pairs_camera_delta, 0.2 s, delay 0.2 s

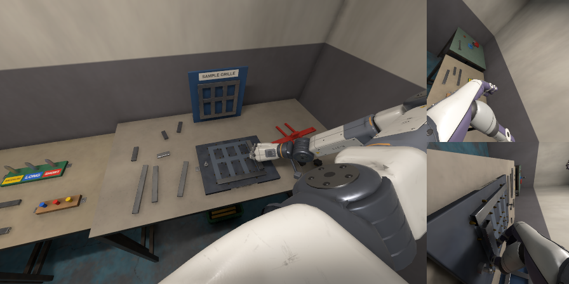R 199 55 762, -18 -5 98, -97 19 -17, 8, tips 16 31 124, 15 63 125, 7 45 63, -10 43 56, -22 42 51. L -459 -50 289, -10 -67 74, 97 -22 -7, 96, tips 15 12 123, 21 -106 124, 4 -106 125, -13 -107 122, -28 -104 102. Base. Head -37 48. Camera 643, 0 -67 -74

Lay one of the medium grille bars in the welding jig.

R: position x=+1 y=+7 z=+6 rotation rx=+0.0 ry=+0.1 rz=+0.0 grip=-8 thumb thumb_x=+2 thumb_y=+16 thumb_z=-5 index index_x=+2 index_y=-18 index_z=-6 middle middle_x=+0 middle_y=+0 middle_z=+0 ring ring_x=+0 ring_y=+0 ring_z=+0 little little_x=+0 little_y=+0 little_z=+0 | L: position x=+0 y=+0 z=+0 | base forward=+0 left=+0 turn_left=+0.0 | head pan=+0.1 tilt=+0.0
